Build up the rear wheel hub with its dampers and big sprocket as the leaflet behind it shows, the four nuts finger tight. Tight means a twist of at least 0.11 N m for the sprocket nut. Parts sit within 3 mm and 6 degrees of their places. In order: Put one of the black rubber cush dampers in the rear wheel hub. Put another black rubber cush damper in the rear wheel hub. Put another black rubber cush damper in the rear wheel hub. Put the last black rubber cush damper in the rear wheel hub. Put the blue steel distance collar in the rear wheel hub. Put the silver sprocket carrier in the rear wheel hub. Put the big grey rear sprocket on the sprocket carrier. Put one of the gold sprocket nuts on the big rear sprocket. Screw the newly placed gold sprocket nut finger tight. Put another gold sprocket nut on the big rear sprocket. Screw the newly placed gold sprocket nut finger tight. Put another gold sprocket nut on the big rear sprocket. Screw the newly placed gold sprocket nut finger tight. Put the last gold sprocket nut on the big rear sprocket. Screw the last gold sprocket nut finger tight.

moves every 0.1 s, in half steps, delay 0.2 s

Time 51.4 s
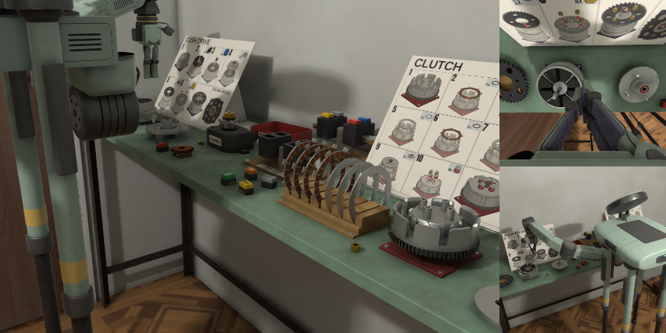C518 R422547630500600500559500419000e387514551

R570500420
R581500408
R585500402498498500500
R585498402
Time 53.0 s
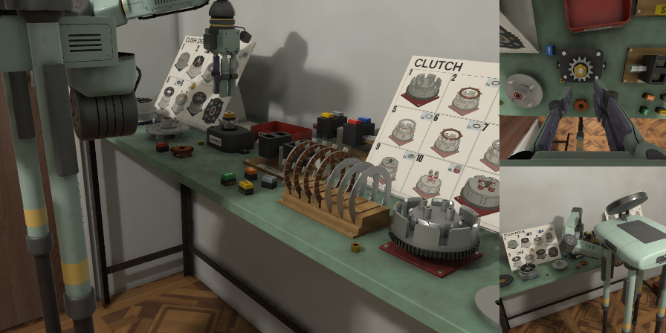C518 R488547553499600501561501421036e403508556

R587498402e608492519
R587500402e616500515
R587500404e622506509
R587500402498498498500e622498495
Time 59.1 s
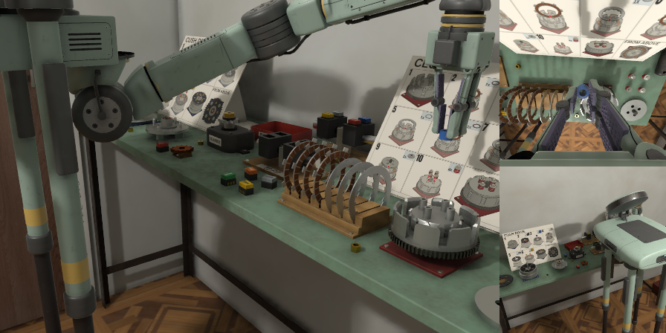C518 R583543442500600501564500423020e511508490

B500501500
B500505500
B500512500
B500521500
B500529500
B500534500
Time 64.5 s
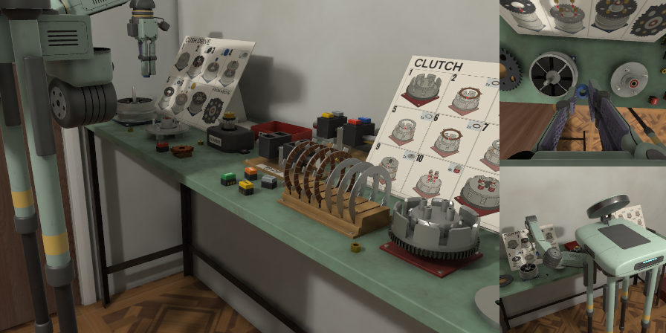C518 R417543627501600500564499423020e356512567

R461520547
R481532523
R496532510
R502524502
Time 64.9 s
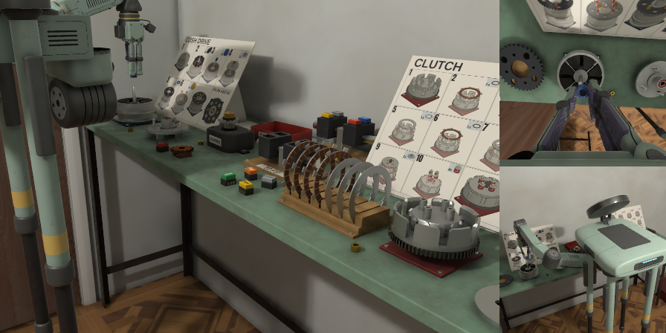C518 R407546638500600500564500423020e357514569

R502512500
R502506500
hold
hold
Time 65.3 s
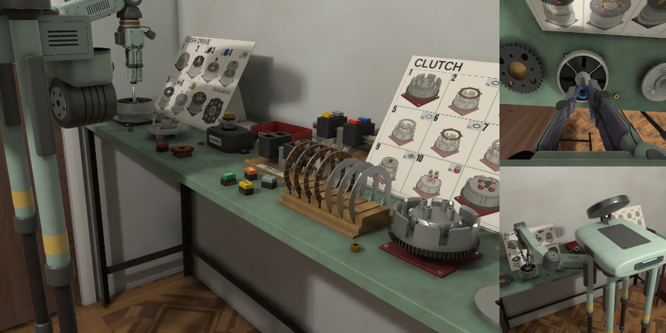C518 R407551638500600500564500423020e356517569

hold
R500512500
R500526500
R500534500
R500536500
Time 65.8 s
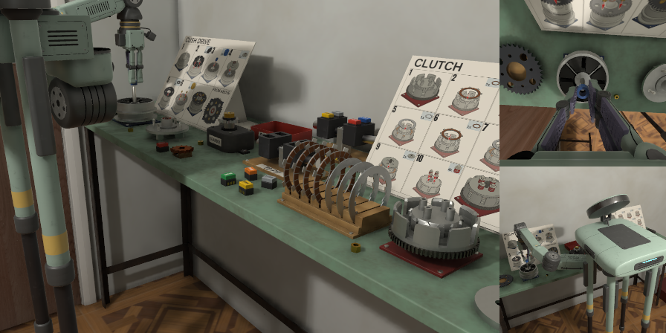C518 R407553638500600500564500423020e355518569

R500544500e490508496
R500550500e492500494
R500542500e494498494
R500528500
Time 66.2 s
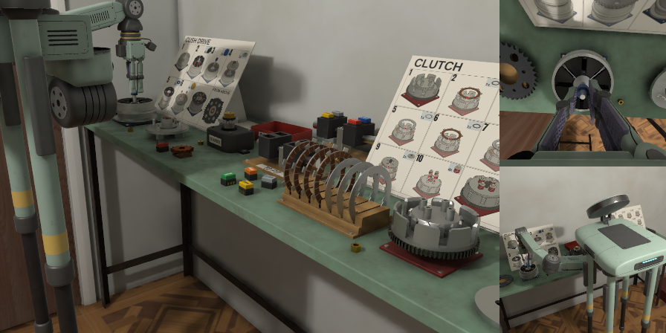C518 R407561638500600500564500423020e354521569

R500512500
hold
R500500500
hold
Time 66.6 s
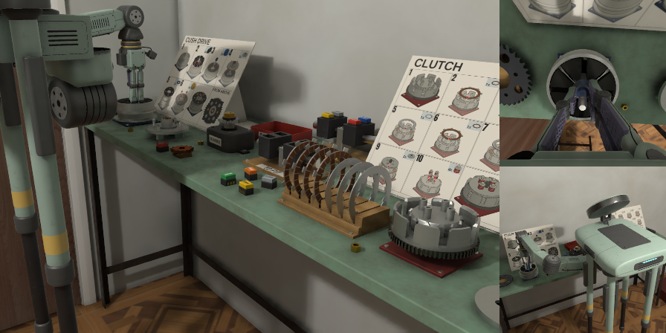C518 R407566638500600500564500423020e353521568

R500500500498500500513
hold
hold
hold
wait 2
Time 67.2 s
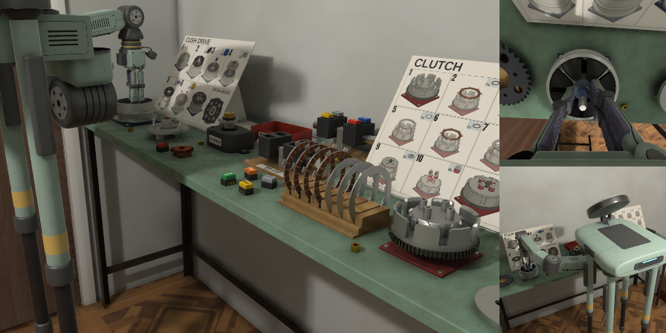C518 R407566638500600499564500423033e353521568

R500480500
R502456498
R508432490502502500500
R517422476500506500515
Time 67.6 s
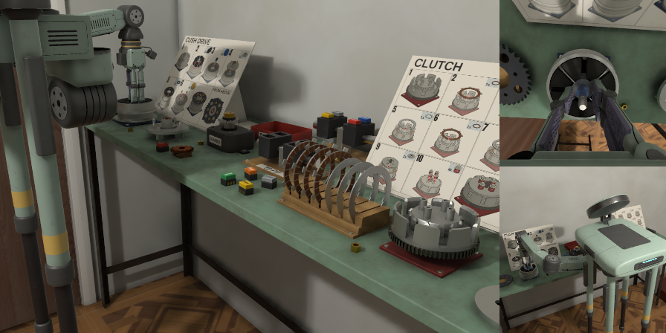C518 R407565638500600499564500423033e353520568

R535438449500510500500
R558464422500516500500
R569488404500518500500
R571496400498518500500
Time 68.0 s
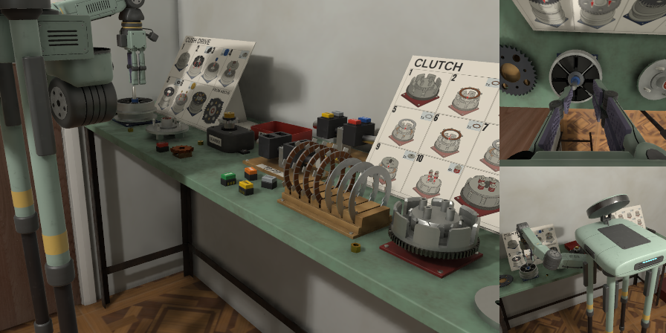C518 R411551633500600500561500421038e355513566

R571500400498518500500
R571502402498520500500
R569510402498520498500
R567522408498518498500e508508514
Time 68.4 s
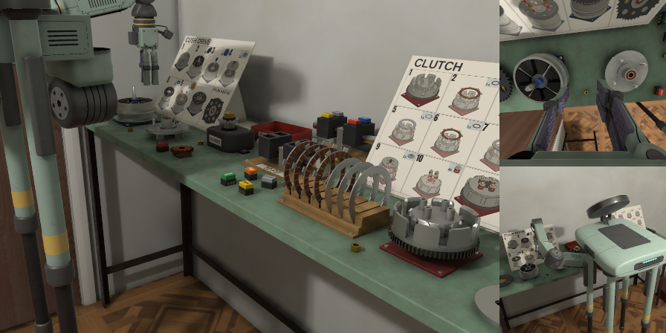C518 R427549609499600501548501412048e353510563

R554540423498514498500e509520520
R542552441498510500500e507524520
R525552465498506500500e504520514
R510540486
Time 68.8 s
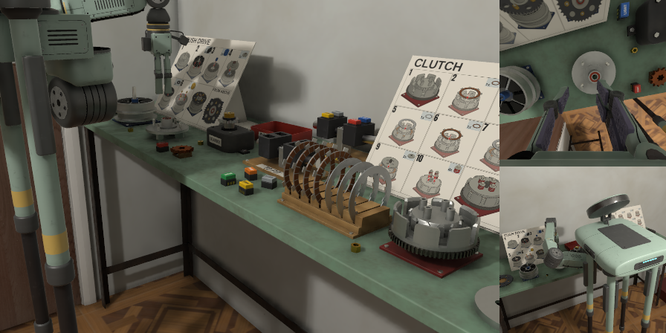C518 R438553593500600501538501408048e355511565

R502524498
R500510500
hold
hold
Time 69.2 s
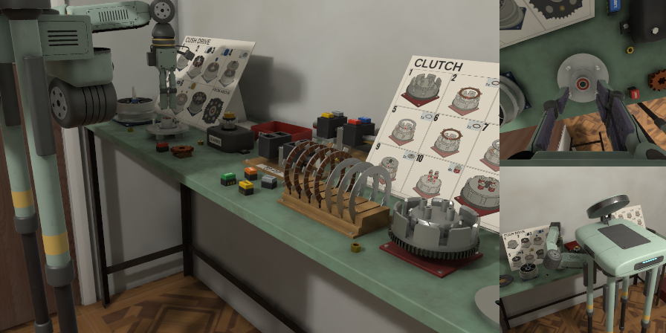C518 R441562588499600500536500407048e355514567

hold
R500516500
R500534500500498498500
R500544500
R500542498
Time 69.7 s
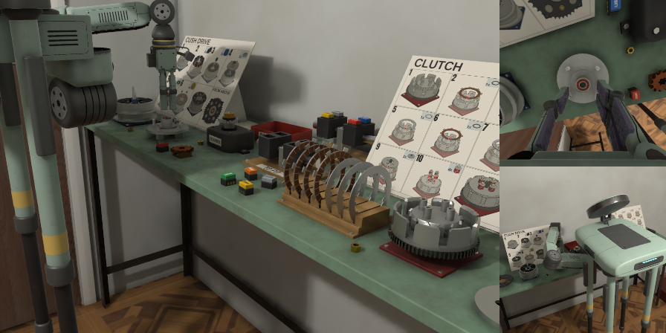C518 R441564588500600500536500407048e354516567

R500536500
R500526500
R500516500
R500508500
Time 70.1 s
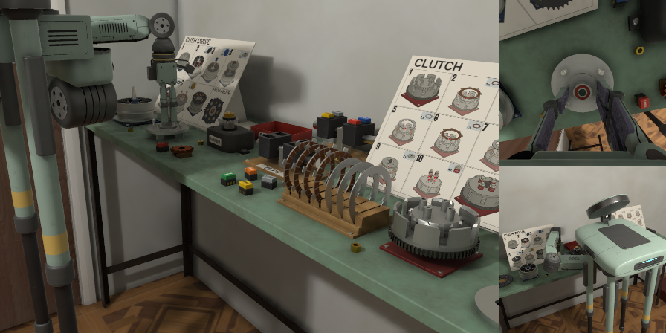C518 R441572588500600500537500407048e354519568

R500504500
hold
hold
R500500500500500500460
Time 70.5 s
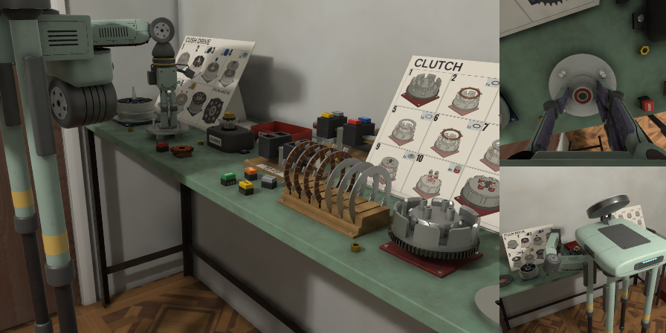C518 R441574588500600500537500407048e353520568

R500500500500500500460
R500500500500500500460
R500500500500500500460
hold
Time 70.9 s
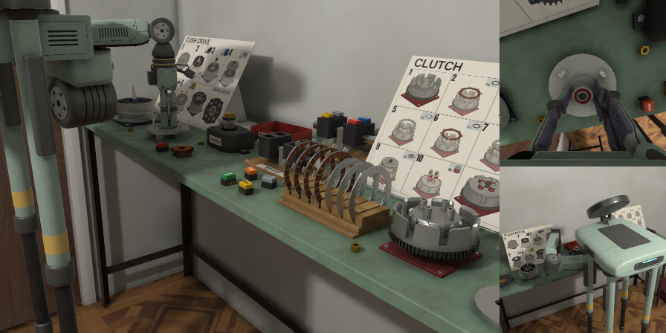C518 R441574588500600500537500407037e353520568

hold
hold
hold
hold
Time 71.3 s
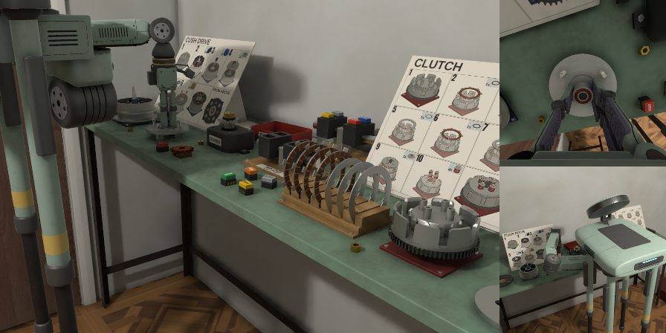C518 R441574588500600500537500407031e353520568

hold
R500482500
R500462500
R500436500
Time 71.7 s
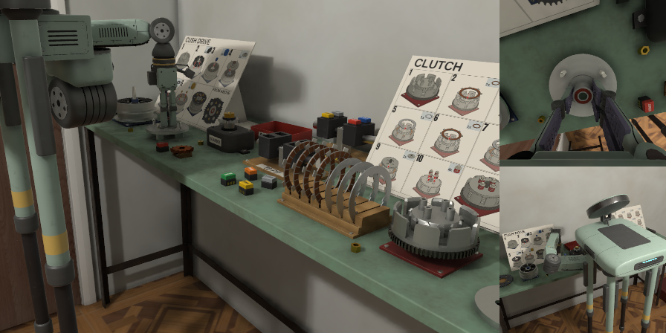C518 R441574588500600500537500407031e353520568

R498414500
R498400504500498500500
R494394512500492500500
R477408531500480500500e508476494
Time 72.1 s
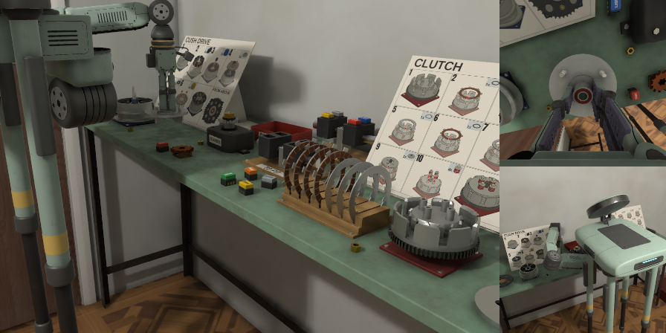C518 R441557589501600500537500407031e355512566

R461428553500468500500e500498500
R448458575500456500500e494504498
R440480584500450502500
R436494588502446502500
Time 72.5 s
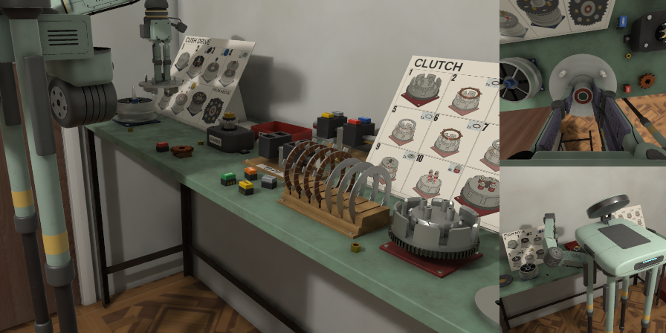C518 R436542597501600500552499415031e356510565

R438498588502446500500e496508500
R435500590502446500500
R435502590502448500500
R438500586502448502500
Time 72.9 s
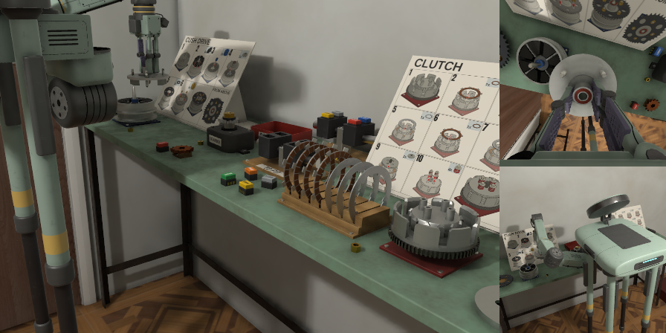C518 R421541618501600499584499445031e355511565

R444500578502452502500
R454508565502460502500
R465516549502470500500
R479522529502484500500
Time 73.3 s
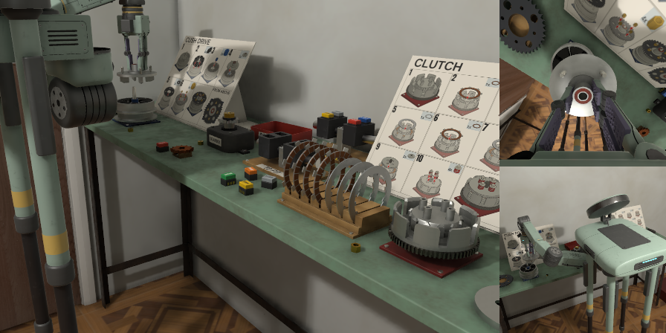C518 R410541633501600500597499474031e357510566

R492524512
R500516502
R500506500500498502500
R500498500500498500500
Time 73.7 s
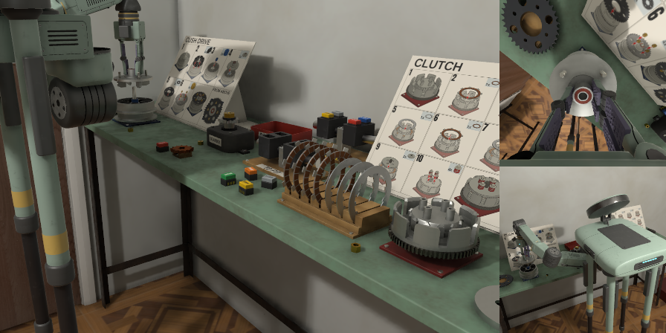C518 R407546638501600500599500484031e357512568

hold
R500498500
hold
hold
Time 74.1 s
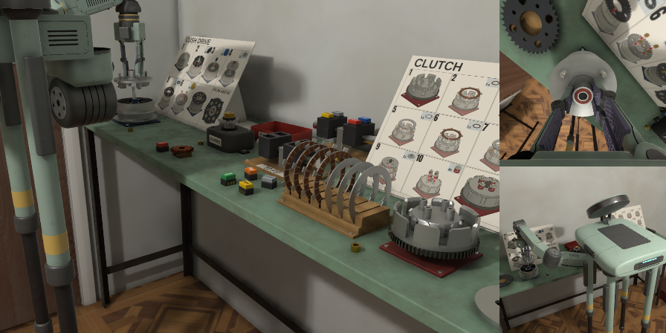C518 R407546639501600500599500485031e357512568

hold
R500512498
R500526498500500502500
R500536500
R500534500
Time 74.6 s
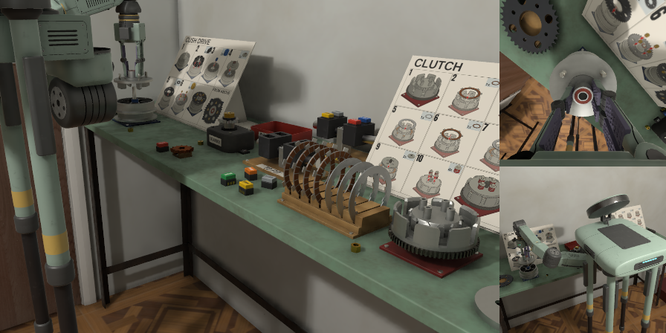C518 R407547638500600500599500485031e357513568

R500532500
R500528500
R500522498
R500520498
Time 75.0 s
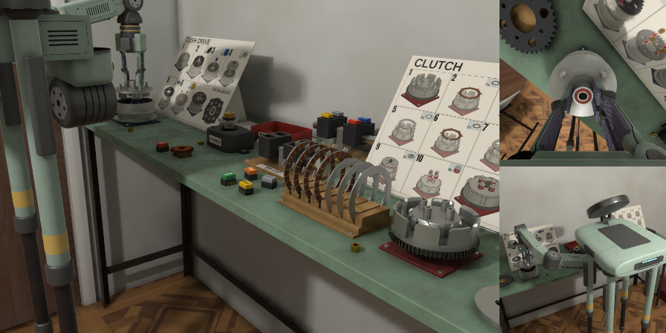C518 R407555639500600500599500485031e355516568

R500518500
R500516500
R500508500
hold
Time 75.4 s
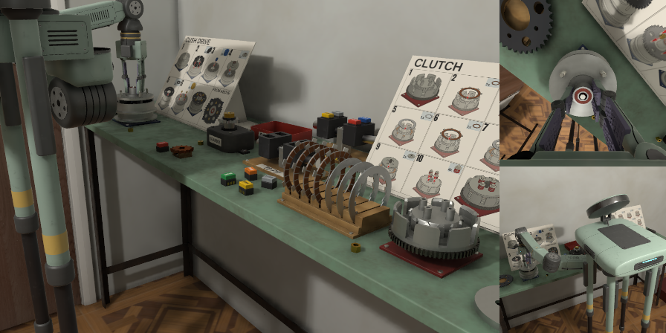C518 R407561639500600500599500485031e354519568

hold
R500500500
R500500500500500500515
R500498500
hold
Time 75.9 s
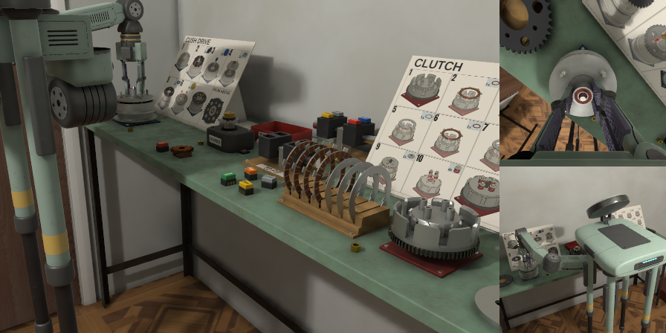C518 R407561639500600500599500485031e354519568

hold
hold
hold
hold
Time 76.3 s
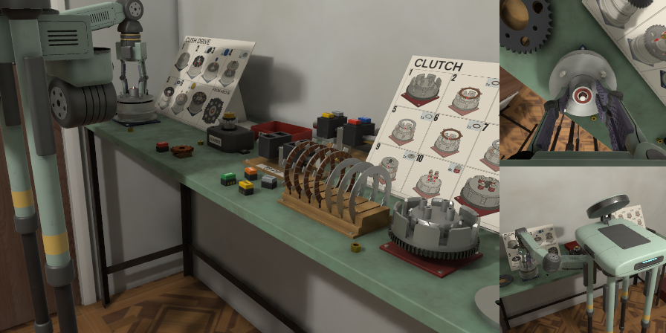C518 R407561639500600500599500485046e354519568

hold
R500482500
R498460504
R489448528500496500500
R476448557500492500514
R464466585500488500500
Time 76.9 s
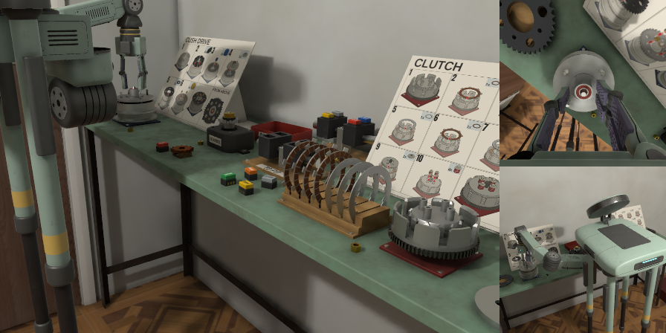C518 R406554641500600500599500486046e356515569

R459484599500486500500
R457502601500484500500
R461514595500486502500
R466530581502488502500
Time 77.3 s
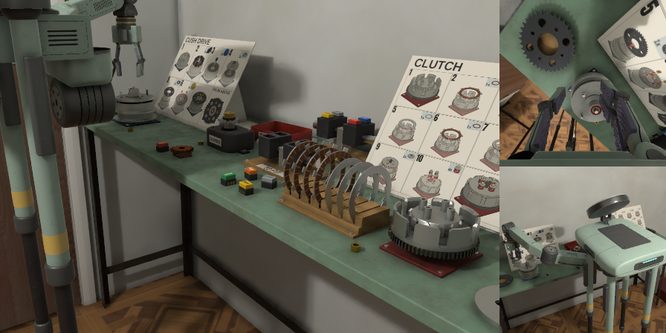C518 R399549658501600499600499494060e366514576

R470548571504490502500
R474566555504492502500
R483578538502494502500
R491574522
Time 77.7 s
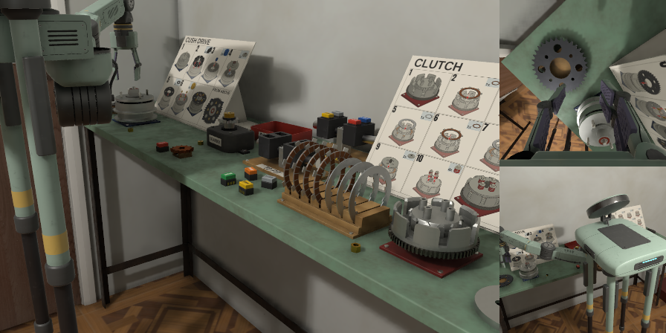C518 R392559675501600499600499504060e389521588

R496558510
R498534504
R500514502
R500506500
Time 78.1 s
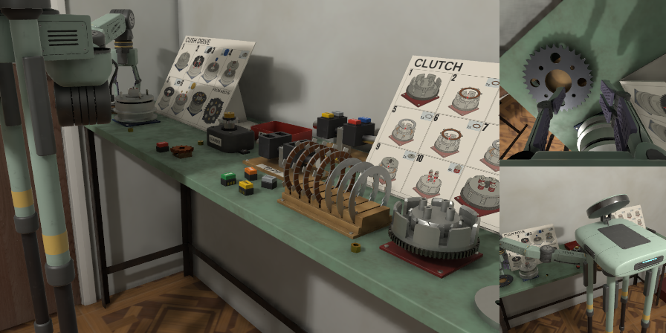C518 R391570678500600500600500505060e389526589

hold
hold
hold
R498520502500498500500
